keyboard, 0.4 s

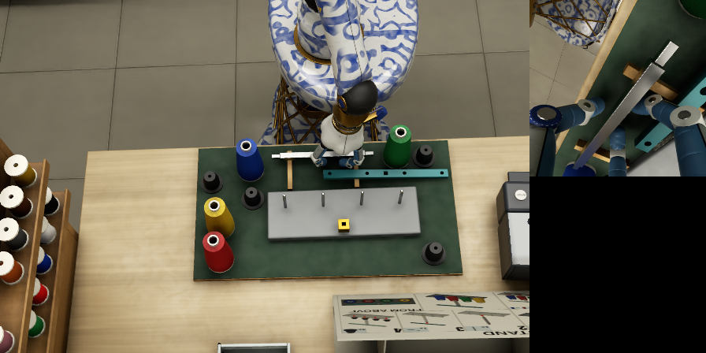R 40 1469 738, -17 99 1, 0 1 -100, 32, tips 0 -24 146, 20 12 146, -21 12 146. Base. Camera 2401, -6 90 43, 100 7 0

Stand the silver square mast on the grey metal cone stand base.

> f1 x2 thumb 0 2 0 index -2 -1 0 middle 2 -1 0
